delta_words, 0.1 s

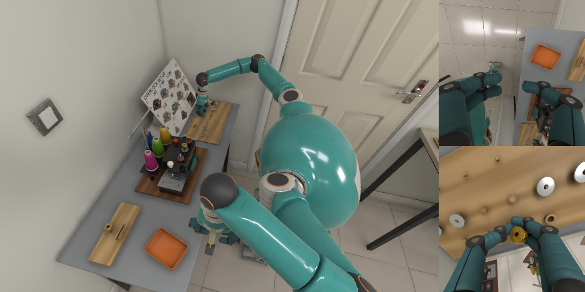R -64 865 1017, -1 100 1, -52 0 -85, 0, tips 0 -4 143, 12 7 145, -12 6 145. L 11 605 213, -1 100 0, -97 -1 22, 30, tips 0 24 129, 12 -23 131, -12 -23 131. Base. Camera 918, 3 75 66, 100 -4 0

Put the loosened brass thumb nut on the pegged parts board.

R left 10 down 5 near 6 tipaway 0 open 1t500501500i500499500m500499500 L right 0 close 1t500500500i500500500m500500500
